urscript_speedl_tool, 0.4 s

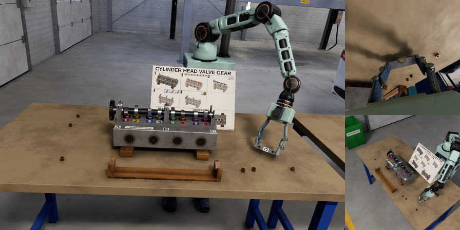R 440 552 1006, -30 88 -36, 77 0 -64, 79. Base. Camera 1387, 3 39 92, 100 -7 0

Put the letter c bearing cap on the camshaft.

speedl(in_tool([0.005, 0.003, -0.002, 0.18, -0.64, 0.23]), a=5)
rq_move(153)
set_base([0.000, 0.000, 0.000])
